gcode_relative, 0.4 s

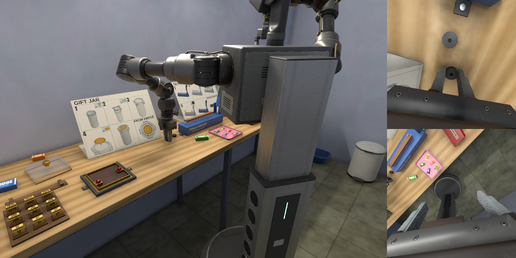R 353 -156 476, 0 0 -100, 0 -100 0, 110. L 424 367 15, 0 0 -100, -86 -51 0, 26. Base. Camera -726 507 563, 89 -23 -39, -24 -97 1

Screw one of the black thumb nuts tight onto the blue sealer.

T2 G91 G1 X-0.1 Y0.3 Z33.2 A0.0 B0.0 C0.0 S0.0
